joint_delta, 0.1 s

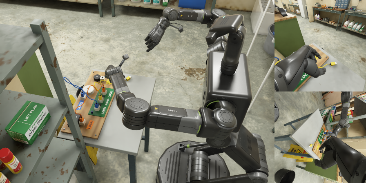R joints 138 91 -119 119 -65 59 109, 408 -331 1037, 53 -3 -85, 7 100 0, 23, tips 15 20 124, 15 73 125, 6 43 74, -10 40 66, -21 39 59. L joints 103 13 -107 77 109 -29 41, 539 -135 974, -28 -50 -82, -88 47 1, 23, tips 15 -20 124, 15 -73 126, 6 -43 74, -10 -40 66, -21 -39 59. Torso joints 262. Base. Camera 219 808 1910, 15 -66 -74, -98 -22 -1

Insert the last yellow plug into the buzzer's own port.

R501501503498500508501500t500500500i500500500m500500500r500500500l501500500 L465432478439485538511499t500500500i500500500m500500500r500500500l500500500 T499 B500500500
